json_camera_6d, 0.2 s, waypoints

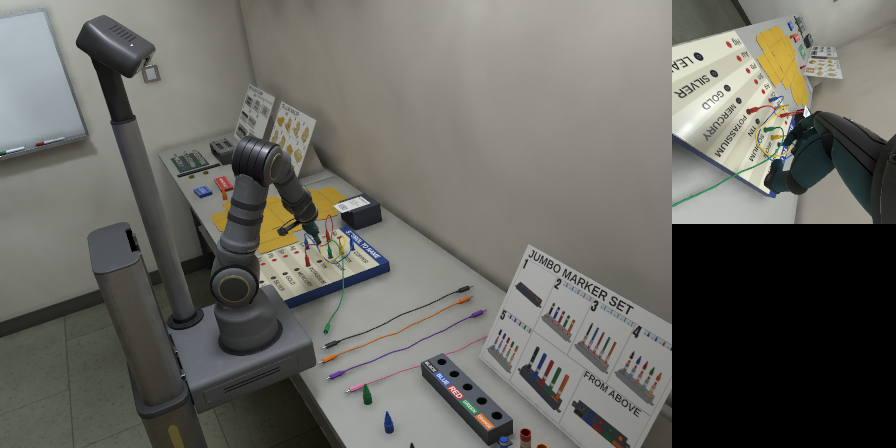R -51 46 1698, 44 77 46, -21 -41 89, 13, tips 14 21 91, 14 58 91, 5 36 63. Base. Camera 981, -14 -88 -45
{"arm": {"position": [-0.051, 0.046, 1.698], "rotation": [-0.873, 0.487, 0.017, -0.210, -0.407, 0.889], "gripper": 0.013, "thumb": [0.014, 0.021, 0.091], "index": [0.014, 0.058, 0.091], "middle": [0.005, 0.036, 0.063]}, "base": [0.000, 0.000, 0.000]}

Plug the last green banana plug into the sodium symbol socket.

{"arm": {"position": [-0.051, 0.060, 1.686], "rotation": [-0.864, 0.489, -0.119, -0.331, -0.374, 0.866], "gripper": 0.013, "thumb": [0.014, 0.021, 0.091], "index": [0.014, 0.058, 0.092], "middle": [0.005, 0.037, 0.063]}, "base": [0.000, 0.000, 0.000]}
